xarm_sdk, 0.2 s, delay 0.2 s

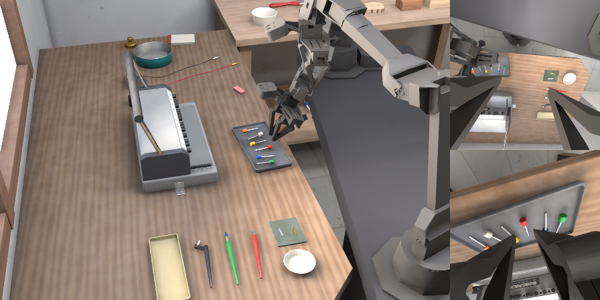R 331 -36 853, 45 9 -89, -19 98 0, 26. L 267 119 1121, 2 3 -100, 0 100 3, 66. Camera 500 1235 1753, -2 -80 -60, -100 4 -2
right.set_servo_cartesian([330.8, -35.8, 853.4, 179.8, 27.6, -169.1])
right.set_gripper_position(335)
left.set_servo_cartesian([267.5, 119.4, 1121.0, 178.0, 1.2, 180.0])
left.set_gripper_position(850)

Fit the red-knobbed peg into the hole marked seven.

right.set_servo_cartesian([332.1, -35.1, 843.8, 179.9, 27.6, -169.2])
left.set_servo_cartesian([267.3, 119.6, 1121.1, 178.0, 1.2, 180.0])
